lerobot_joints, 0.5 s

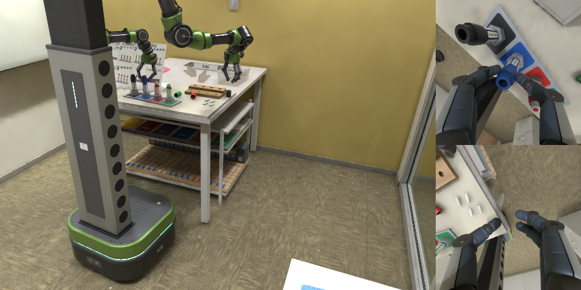R joints 33 12 79 38 -103 76, 483 -404 937, 0 0 -100, -25 -97 0, 24, tips 0 -21 145, 12 20 147, -12 20 147. L joints -19 -7 94 13 -65 149, 407 102 885, -17 19 -97, 66 -71 -25, 22, tips 0 20 145, 12 -20 146, -12 -19 147. Torso joints 807. Base. Camera -1124 -1146 1437, 80 40 -45, 46 -89 2
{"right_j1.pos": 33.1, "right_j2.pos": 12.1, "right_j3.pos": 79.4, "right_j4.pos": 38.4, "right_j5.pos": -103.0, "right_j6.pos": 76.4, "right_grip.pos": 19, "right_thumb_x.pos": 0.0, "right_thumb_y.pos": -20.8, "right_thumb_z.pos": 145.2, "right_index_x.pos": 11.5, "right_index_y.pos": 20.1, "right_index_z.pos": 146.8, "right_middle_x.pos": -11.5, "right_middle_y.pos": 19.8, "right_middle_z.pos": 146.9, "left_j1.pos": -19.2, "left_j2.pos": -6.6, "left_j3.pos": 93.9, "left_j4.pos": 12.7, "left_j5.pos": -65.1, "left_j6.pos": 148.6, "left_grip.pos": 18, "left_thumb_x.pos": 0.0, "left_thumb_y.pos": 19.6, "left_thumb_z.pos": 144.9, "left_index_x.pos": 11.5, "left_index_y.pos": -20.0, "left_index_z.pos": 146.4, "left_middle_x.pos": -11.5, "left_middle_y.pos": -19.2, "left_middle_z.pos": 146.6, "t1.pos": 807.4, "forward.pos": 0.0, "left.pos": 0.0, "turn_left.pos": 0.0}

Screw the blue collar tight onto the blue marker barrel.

{"right_j1.pos": 33.1, "right_j2.pos": 12.0, "right_j3.pos": 79.5, "right_j4.pos": 38.4, "right_j5.pos": -102.9, "right_j6.pos": 76.4, "right_grip.pos": 19, "right_thumb_x.pos": 0.0, "right_thumb_y.pos": -21.1, "right_thumb_z.pos": 145.3, "right_index_x.pos": 11.5, "right_index_y.pos": 19.9, "right_index_z.pos": 146.1, "right_middle_x.pos": -11.5, "right_middle_y.pos": 19.7, "right_middle_z.pos": 146.9, "left_j1.pos": -18.3, "left_j2.pos": -5.3, "left_j3.pos": 92.5, "left_j4.pos": 25.3, "left_j5.pos": -90.2, "left_j6.pos": 82.8, "left_grip.pos": 6, "left_thumb_x.pos": 0.0, "left_thumb_y.pos": 9.0, "left_thumb_z.pos": 140.9, "left_index_x.pos": 11.5, "left_index_y.pos": -11.8, "left_index_z.pos": 143.7, "left_middle_x.pos": -11.5, "left_middle_y.pos": -10.0, "left_middle_z.pos": 143.1, "t1.pos": 807.5, "forward.pos": 0.0, "left.pos": 0.1, "turn_left.pos": 0.0}
